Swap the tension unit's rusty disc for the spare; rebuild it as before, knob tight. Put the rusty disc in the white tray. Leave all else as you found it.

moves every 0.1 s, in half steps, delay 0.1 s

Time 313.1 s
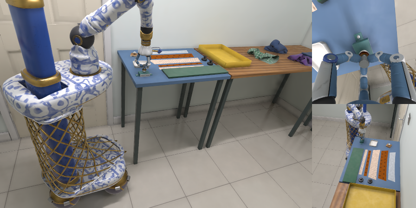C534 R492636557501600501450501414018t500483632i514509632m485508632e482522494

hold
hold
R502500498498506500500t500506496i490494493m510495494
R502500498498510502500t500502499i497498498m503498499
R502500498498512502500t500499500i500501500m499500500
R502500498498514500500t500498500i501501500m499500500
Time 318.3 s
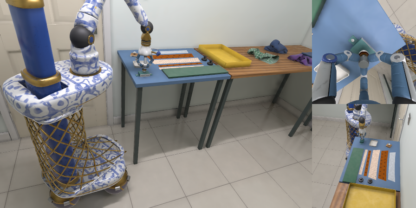C534 R493637557500600500418500442020t500482632i515509632m485508632e443511541

R500498500500496500500
R500498500500474500500
R500498500500446500500
R500498500500414500500m509494494
R500498500500392500500t500507496i490494493m510494493
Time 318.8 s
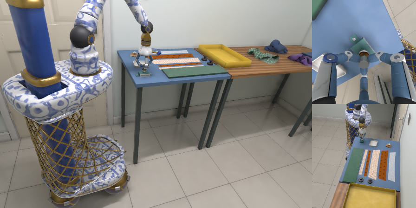C534 R492637557500600500436500423019t500482632i515509632m485508632e445510539

R502498500500384500500t500508495i488494492m511493492
R500498500500380500500t500509495i487493491m513492491e527492467
R500498500500380500500
R500498500500382500500
R500498500500382500500
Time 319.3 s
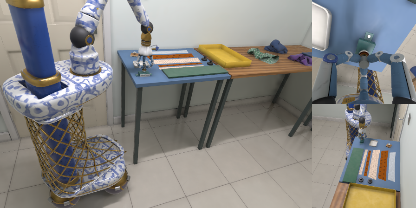C534 R493637557500600500535500406018t500483632i515509632m485508632e451509531

R500498500500380500500
R500498500500380500500
R500498500500380500500
R500498500498382500500
R500498500498380500500
